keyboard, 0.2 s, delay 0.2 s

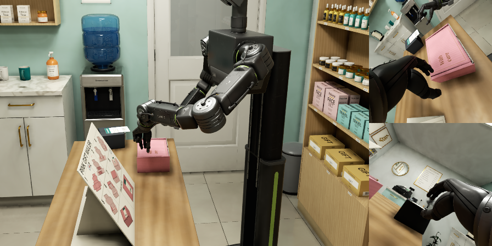R -200 675 1959, -78 44 -44, -42 -90 -14, 33, tips 12 17 105, 20 63 105, 5 62 105, -8 34 55, -18 33 50. L -151 647 1583, 3 100 -9, 40 -10 -91, 44, tips 13 -11 105, 20 -68 105, 5 -68 105, -8 -34 55, -18 -33 50. Base. Camera 768, 0 32 95, 100 -1 0

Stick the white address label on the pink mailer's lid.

R> x1
